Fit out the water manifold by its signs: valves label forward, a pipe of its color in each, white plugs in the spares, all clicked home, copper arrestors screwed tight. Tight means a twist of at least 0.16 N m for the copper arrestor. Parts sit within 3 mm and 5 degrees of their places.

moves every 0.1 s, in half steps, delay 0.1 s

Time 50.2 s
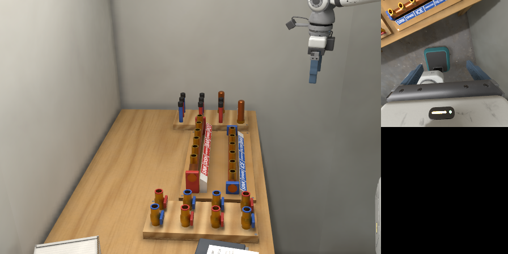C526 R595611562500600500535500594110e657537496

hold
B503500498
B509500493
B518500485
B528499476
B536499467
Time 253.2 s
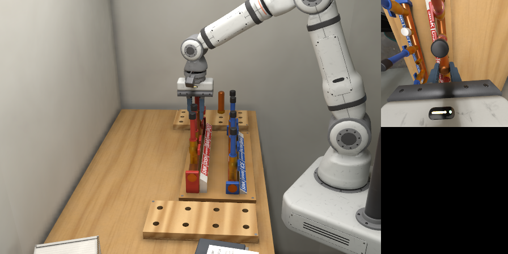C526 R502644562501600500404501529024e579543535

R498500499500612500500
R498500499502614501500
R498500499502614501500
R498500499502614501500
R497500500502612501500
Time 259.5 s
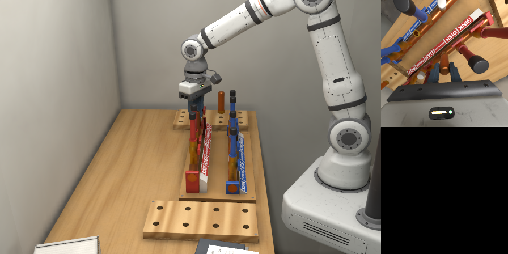C526 R502644562500600500437500422024e579543534

R500502500500592500500
R500502500500610500500
R500502500500612500500
R500502500500614500500
R500502500500614500500
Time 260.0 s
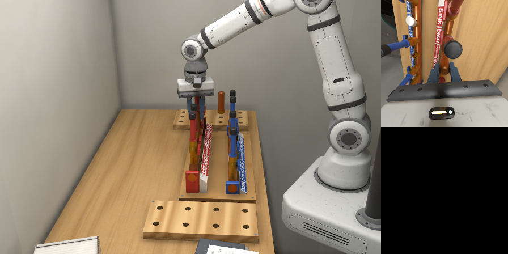C526 R502644562501600500400501504024e579543535

R500502500500612500500
R500502500500612500500
R500502500502612501500
R500502500502612501500
R500502500502612501500
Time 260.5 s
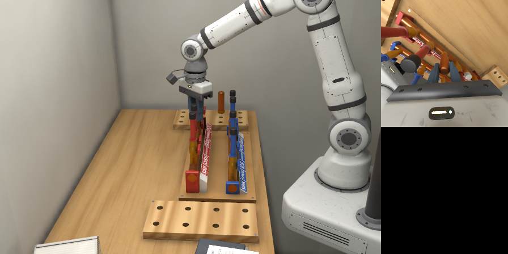C526 R502644562501600500451501587024e579543535

R500502500502612501500
R500502500502612501500
R500502500502612501500
R500502500502612501500
R500502500502612501500
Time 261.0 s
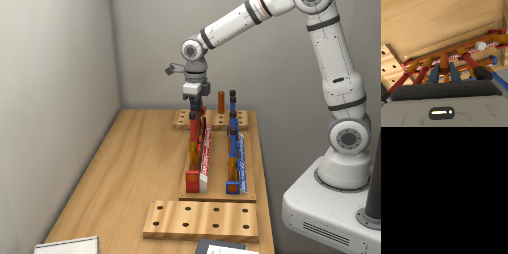C526 R502645562501600499550500587024e579543535

R500502500502610501500
R500502500502610501500
R500502500500612500500
R500500500500612500500
R500500500502612501500
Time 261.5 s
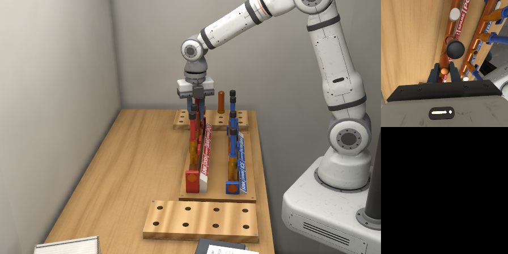C526 R502645562500600499600500503024e579543535

R500500500500608500500
R500500500500592500500
R500500500500576500500
R500500500500570500500
R500500500500564500500
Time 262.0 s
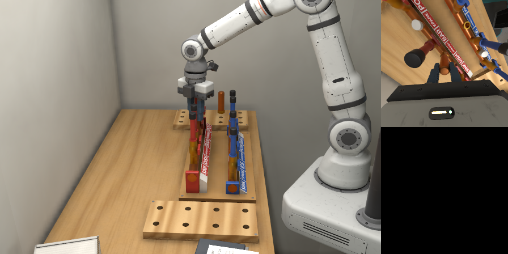C526 R502645562500600499572499430025e579543535

R500500500500542500500
R500500500500518500500
hold
hold
R500502500500504500511
hold
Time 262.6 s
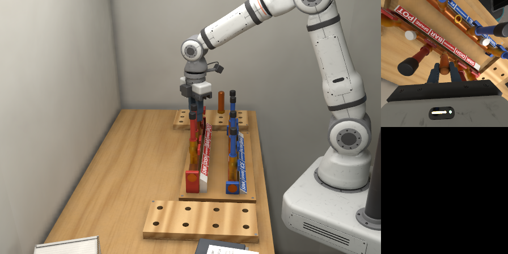C526 R502645562500600499559499419024e579543535

hold
R500494500
R500478500
R500460500
R502442501500492500500
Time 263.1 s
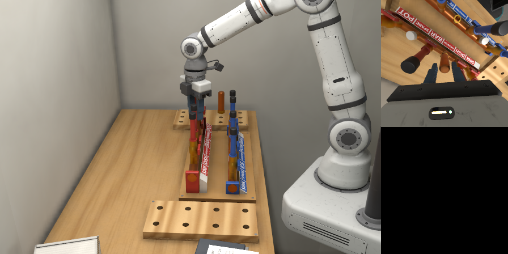C526 R502641562500600499557499418035e581542534

R502428504500484500500
R504428511500474500500
R506436521501466498500
R509448535501462498500
R514458547500462500500
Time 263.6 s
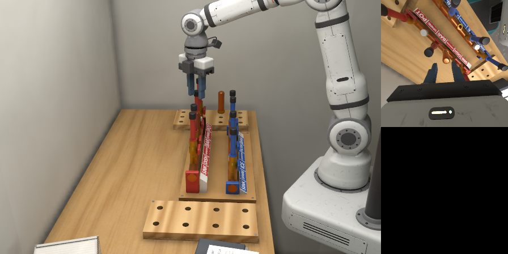C526 R503623566501600500576500435035e586541533

R516470557500462500500
R517482563500462500500
R517492565500462500500
R519498567500462500500
R518500564501462498500
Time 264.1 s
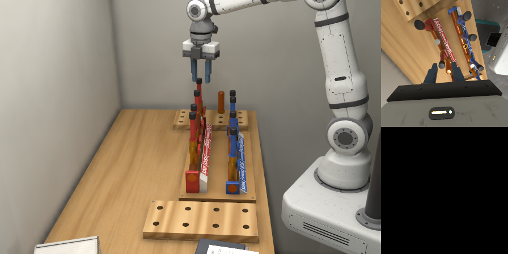C526 R508619583500600499594500466035e586541538

R518504564501462498500
R517506565500462500500
R519506567500462500500
R520508565501462498500
R517508565503462500500
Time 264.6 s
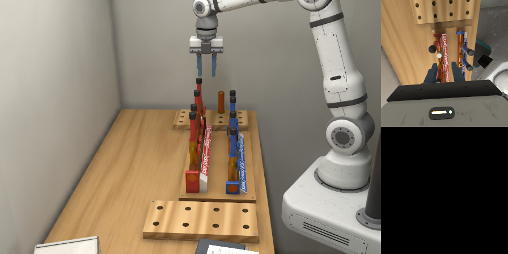C526 R513620600500600499600500501035e584543545

R517508565500462500500
R517506565500462500500
R518506564500462500500
R518506564500462500500
R520508565501462498500
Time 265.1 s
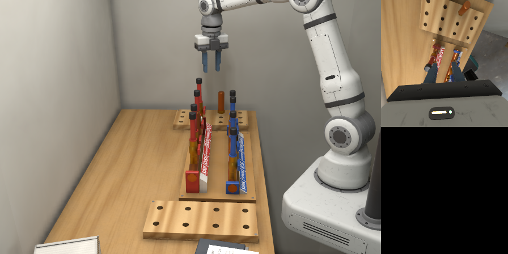C526 R517622618500600499594500535035e581547554

R519508567503462500500
R518508564502462501500
R518506564500462500500
R517510565500462500500
R517514565500462500500
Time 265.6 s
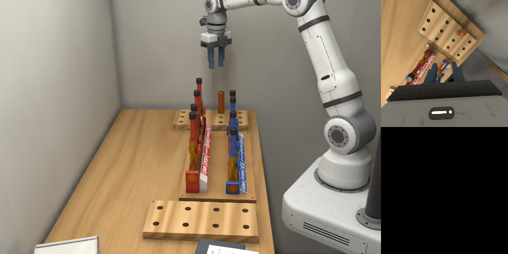C526 R522624635500600499575501566035e579552564

R518516561501462498500
R518520561501462498500
R515528559500462500500
R515536556500462500500
R514544547502462501500
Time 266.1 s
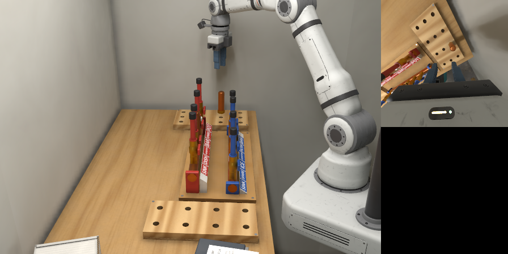C526 R526631652500600499548501588035e577559576

R511550539502462501500
R509558526500462500500
R504564517501464498500
R502566507501466498500
R500562500500470500500
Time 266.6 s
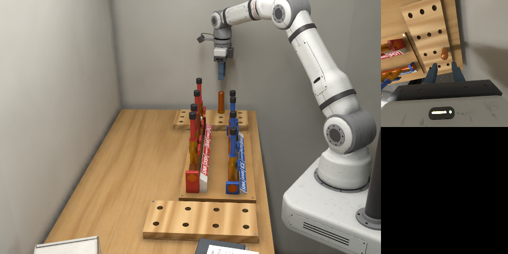C526 R528647658500600500515500599035e575565582

R500548500500482500500
R501532498
R501514498
hold
R500500500
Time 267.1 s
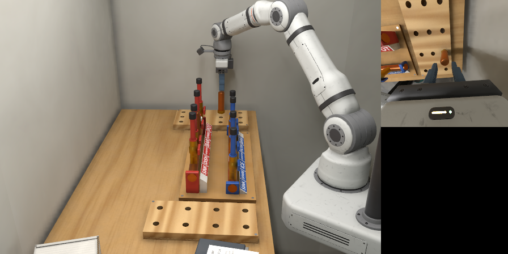C526 R528655658500600500508500600035e574566583

hold
R500502500
R499516502
R497532503
R496540502
R498536499
R500524500
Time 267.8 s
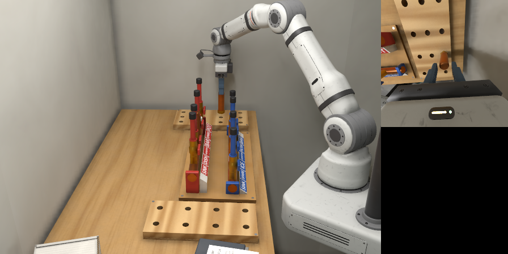C526 R528661658500600499508501600035e573569585

R500514500502500501465
R500508500
R501504498
hold
hold
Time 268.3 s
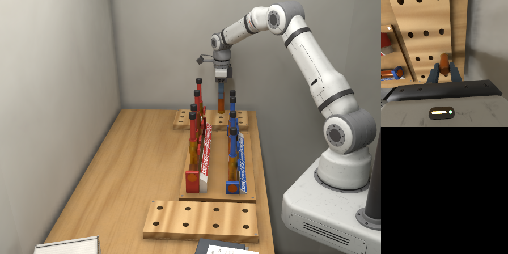C526 R528664658500600500508500600025e573569586

hold
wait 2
R500482500
R500460500
R500428500
R501404498
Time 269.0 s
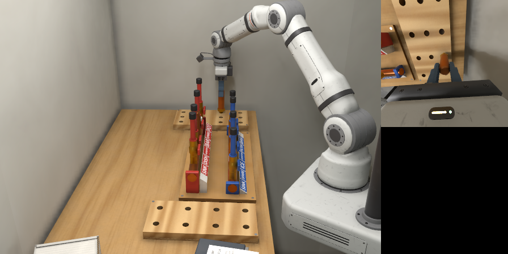C526 R528659658500600500508500600024e574567584

R501392493
R502390483
R502400462
R505412440
R505428419
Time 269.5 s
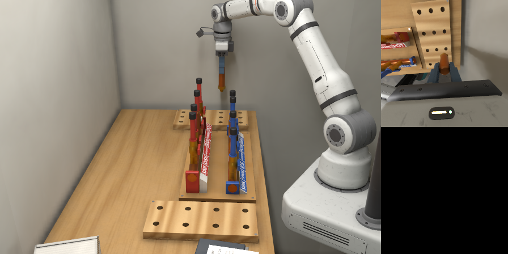C526 R528632653500600500508500600024e579557574

R504442408
R505454400
R505462398
R504468395
R506470393
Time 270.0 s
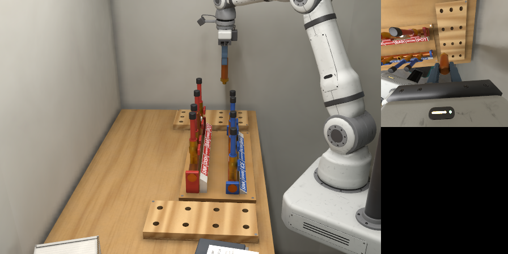C526 R529619627500600501508499600024e587545553

R506470393
R506470393
R503470394
R503470394
R506474393
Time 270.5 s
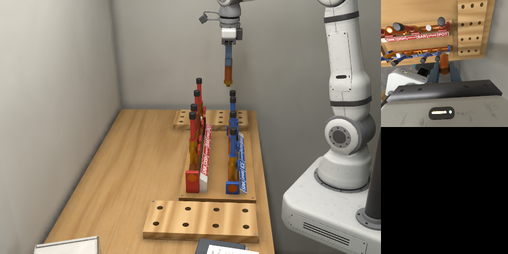C526 R531611599500600501508499600024e599538534

R507482392
R504500392
R503520399
R502554425
R501584453
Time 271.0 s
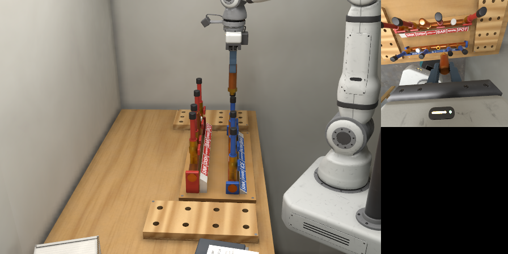C526 R532611571500600501508499600024e611537523

R499604477497500500500
R498606493
R500594500
R500578500
R500554500
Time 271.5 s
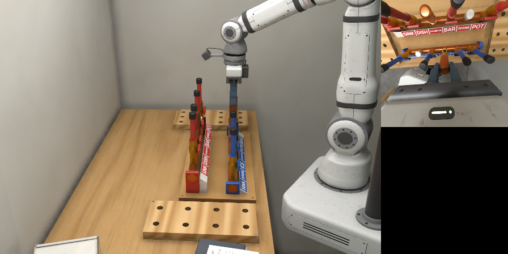C526 R532637567500600500508500600024e604537527

R500534500
R502514501
hold
R500498500
hold
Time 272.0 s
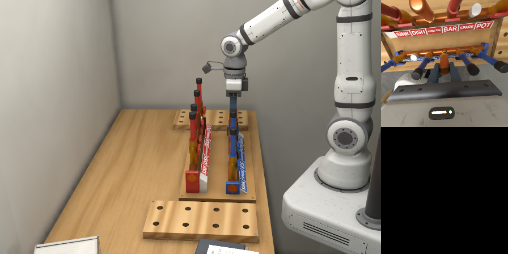C526 R533644567500600500508500600024e602537528

R500502500
R500514500
R499524502
R499526502
R500522500
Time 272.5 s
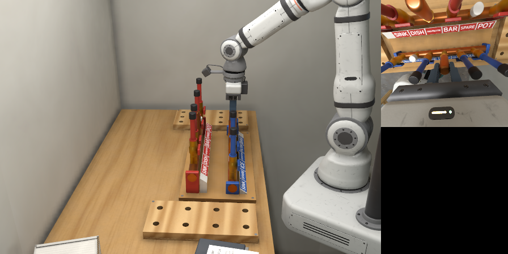C526 R532648567500600500508500600024e600538530

R501518498
R500516500500506500500
R500510500500540500500
R500502500500578500500
R500502500500598500500
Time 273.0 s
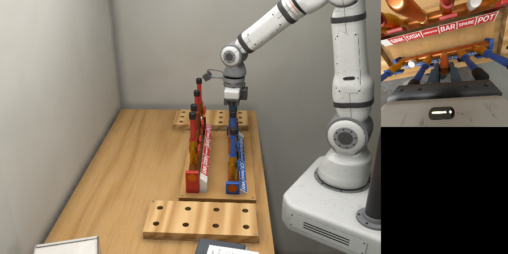C526 R532651567500600500535500593024e598538531

R500502500500602500500
R498502499499602502500
R498502499499602502500
R498502499500602500500
R498502499500602503500
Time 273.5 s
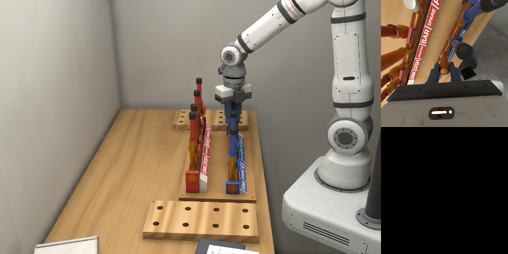C526 R533651567501600500596499527024e598538531

R498502499500602503500
R498502499500602500500
R498502499502602501500
R497502500502602501500
R497502500502602501500
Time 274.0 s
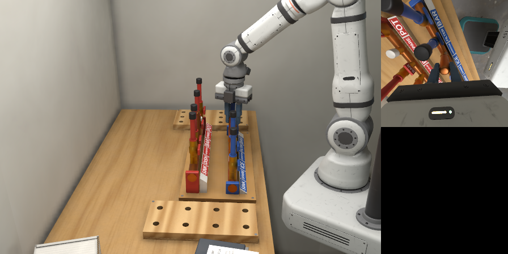C526 R533651567501600500579499439024e598538531

R497502500502604501500
R497502500502604501500
R497502500502602501500
R497502500502602501500
R497502500502596501500
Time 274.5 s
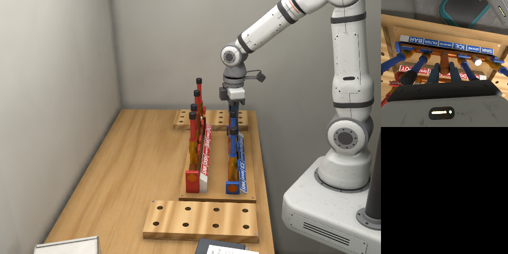C526 R533651567501600499497499400024e598538531

R497502500502560501500
R496502502502522501500
hold
hold
R496502502502500501511
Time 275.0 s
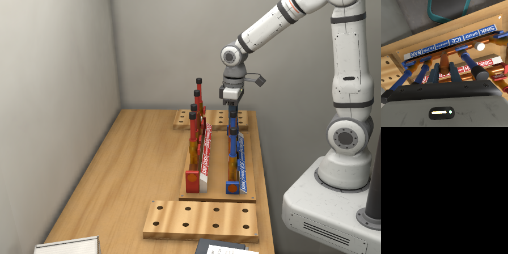C526 R533651567501600499471499404024e598538531

R496500502
R497502500
R501500498500492500500
R501500498500454500500
R500500500500414500500
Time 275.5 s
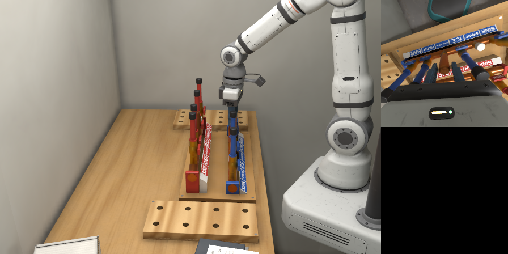C526 R532652567500600500484500401035e598538531

R500500500500392500500
R500500500500388500500
R500500500500388500500
R500500500500388500500
R500500500500388500500
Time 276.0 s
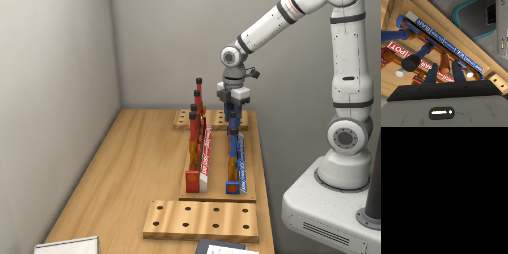C526 R532652567500600500576500435035e598538531

R502500501500388500500
R502500501500388500500
R500500500500388500500
R500500500501386498500
R500500500501386498500
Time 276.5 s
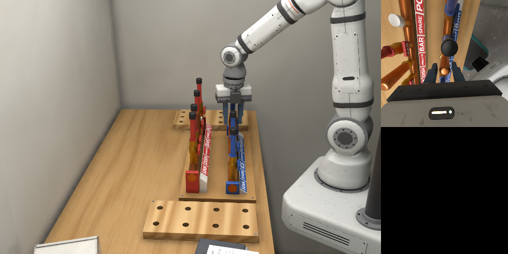C526 R532652567500600500595500532035e598538531

R500498500500388500500
R500498500500388500500
R500500500500388500500
R500500500500388500500
R500500500500388500500
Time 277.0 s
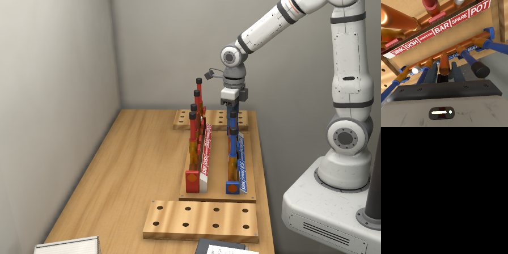C526 R532652567500600500521500598035e598538531

R500500500501388498500
R500500500501388498500
R500500500500388500500
R500500500500388500500
R500500500500388500500
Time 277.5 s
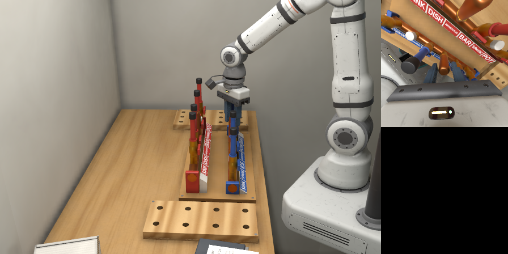C526 R532652567500600500426500568035e598538531

R500500500500386500500
R500500500500386500500
R500498500500388500500
R500498500500388500500
R500500500500388500500
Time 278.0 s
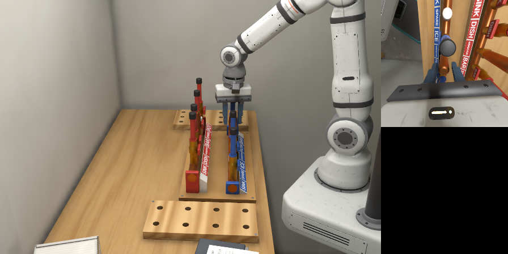C526 R532652567500600499404500471035e598538531

R500500500500396500465
R500502500500434500500
R500502500502474501500
hold
hold
